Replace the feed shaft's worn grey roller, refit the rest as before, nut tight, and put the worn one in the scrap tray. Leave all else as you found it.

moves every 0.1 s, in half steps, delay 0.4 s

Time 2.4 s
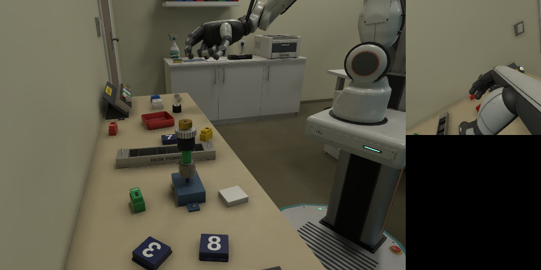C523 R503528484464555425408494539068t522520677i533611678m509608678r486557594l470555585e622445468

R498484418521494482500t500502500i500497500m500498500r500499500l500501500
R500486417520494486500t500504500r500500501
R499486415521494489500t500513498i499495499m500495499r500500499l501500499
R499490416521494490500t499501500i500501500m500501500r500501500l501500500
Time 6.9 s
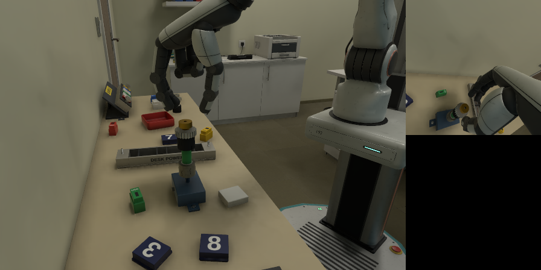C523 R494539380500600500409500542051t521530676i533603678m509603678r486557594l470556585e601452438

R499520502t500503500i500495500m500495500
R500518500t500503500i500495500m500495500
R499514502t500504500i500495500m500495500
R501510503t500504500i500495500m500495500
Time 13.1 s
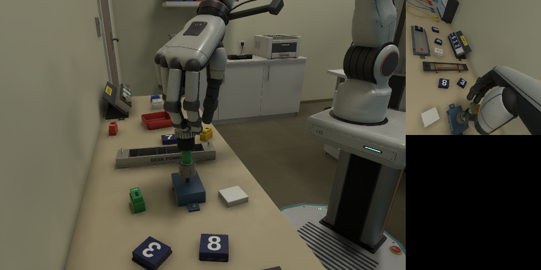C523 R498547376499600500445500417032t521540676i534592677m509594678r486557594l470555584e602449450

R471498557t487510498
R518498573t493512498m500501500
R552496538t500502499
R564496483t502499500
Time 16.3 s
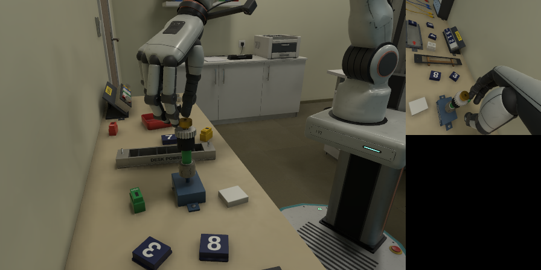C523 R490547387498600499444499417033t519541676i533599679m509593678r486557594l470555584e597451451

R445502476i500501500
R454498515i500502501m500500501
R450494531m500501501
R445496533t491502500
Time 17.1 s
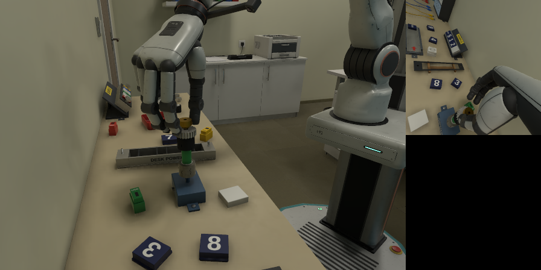C523 R488547377501600501445501417043t529529678i534593678m509593678r486557594l470555584e593453447

R574500455
R573504458i501489498
R524500451i500493498m501493498
R467500445i500499500m500489497
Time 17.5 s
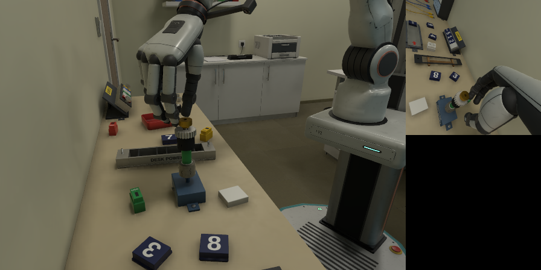C523 R490546387499600499444499417034t519541677i533599679m509593678r486557594l470555584e597451451

R445500476m500497499
R458500515m500501500
R486492538m500501500
R506490536t494505499m500501500
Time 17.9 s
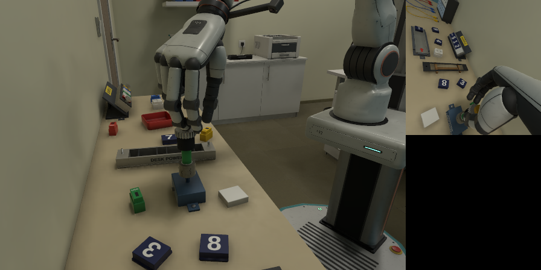C523 R498547376499600500445500417031t521540677i534591677m509593678r486557594l470555584e602449450

R511490523t495506499
Rt499502500
Rt501500500
hold
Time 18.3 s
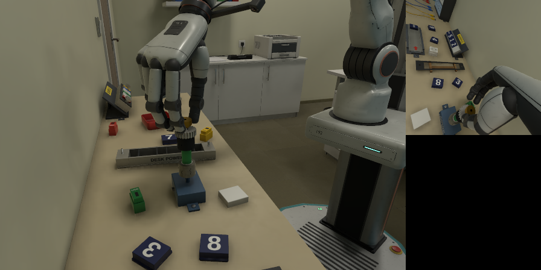C523 R492546378500600500445500417034t522538677i534593678m509593678r486557594l470555584e596452448

Rt501499500
hold
hold
hold
hold
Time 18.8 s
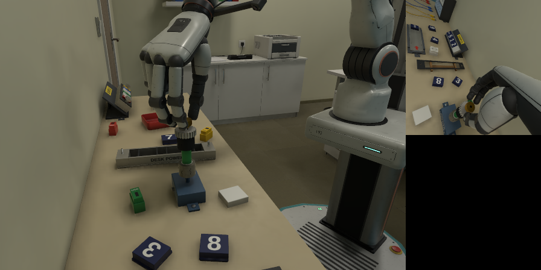C523 R493546380500600500445500417031t521540677i534593678m509593678r486557594l470555584e598451449

R504500501t500505500i500494500m500495500
R504504501
Rt500505500i500494500m500495500
Rt500504500i500494500m500495500
Rt500504500i500494500m499500500
Rt500500499i500498500m500499500
Rt501508498i499496498m500495498r500500499l500500499
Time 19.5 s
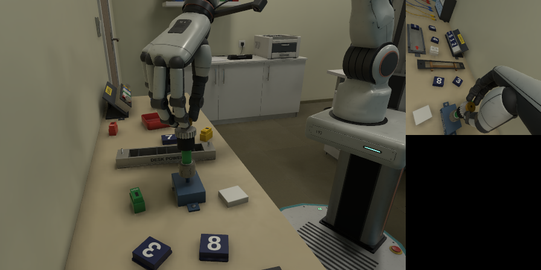C523 R493546380500600500445500417022t521544677i534587678m509589678r486557594l470555584e598451449

Rt501515496i498493497m500492497r500500496l501500496
Rt501516496m499492497l501501496
Ri498492498m499492497r500500496l501501496
R501494503r500500496l501501496
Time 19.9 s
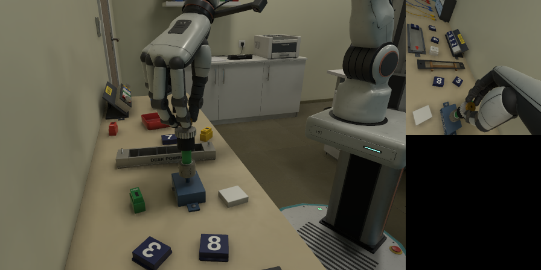C523 R493546380500600500445500417019t521546676i534584679m509588678r486557594l470555584e598451449

R501492503r500500496
R501488503i499492497r499501496l500501497
R502486501r499501496l500501497
R502484501
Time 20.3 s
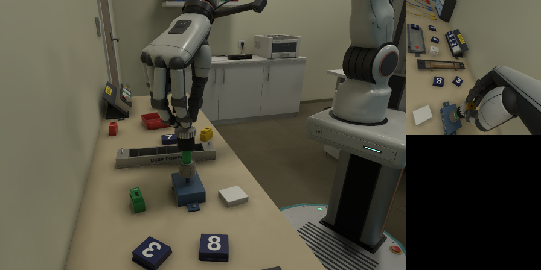C523 R493546380500600500445500417016t521548676i534583678m508587678r486557589l470556579e598451449

R503482503r500501497l500501497
R510476512
R523470523r500502498l500501498
R542474543
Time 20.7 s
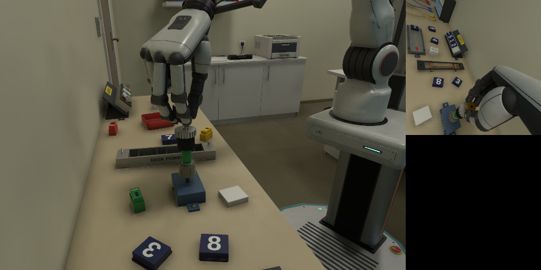C523 R493544380500600500445500417016t521548676i534583678m508586678r486557583l470558575e598451449

R557488559t502516495i498492497m500492497r499502499
R563512566r499502499
R560538562t502518494i498491497m500491496
R546568549t502520494i498489497m500490496r500501499
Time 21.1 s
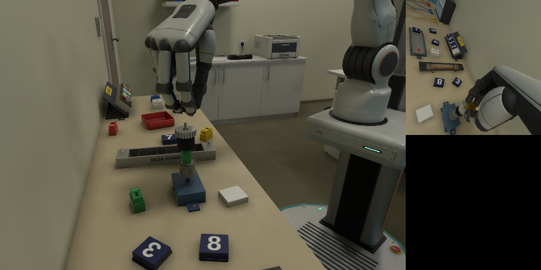C523 R496539383499600500445500417016t521548676i534583678m508586678r486559581l469559573e602449451

R533588533t503521493i497489496
R517600517t502518494i498490496m500491496
R509602510t502514496i498492497m500492497
R502602505t502516495i498491497
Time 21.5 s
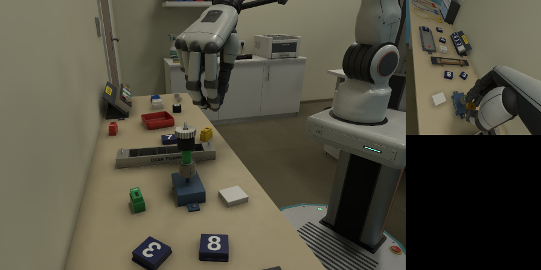C523 R509544396499600499445499417015t521548676i534583678m508586678r485561580l469559572e615446458

R501598503t502518494i498490497m500490496
R502586501t503521493i498488496m500489495
R502572501
R502552501
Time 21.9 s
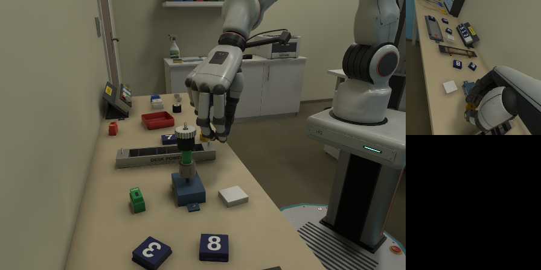C523 R512566400500600500445500416015t521548676i534583678m508586678r486561580l469559572e611446457

R500534500i497489496
R500514500
Rt502517494i497490496m500491496
Rt502520493i497489496m500491496
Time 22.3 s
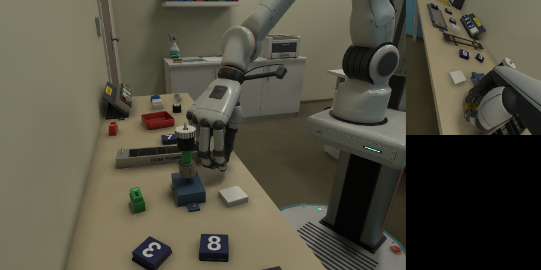C523 R512584400501600500445501417015t521548676i535583678m509586678r486561580l469559572e600450453

Rt503521493m500490496
Rt502516495i498492497m500493497
Rt501505499i500497499m500497499
R502498501t500499500i500501500m500501500
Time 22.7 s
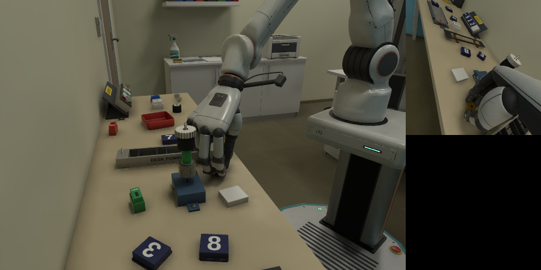C523 R512587400500600500445500417015t521548676i534582678m509585677r486561580l469559572e597451453

Rt500499500i500501500m500501500
Rt500498500i500502500m500502500
Rt500498500i500502500m500502500
R501494503t500495500i500507500m500506500r500499502l500499502
R501476503t500489500i499513500m500511500
R500452500t501485500i499517500m500515500r500497508l501497507
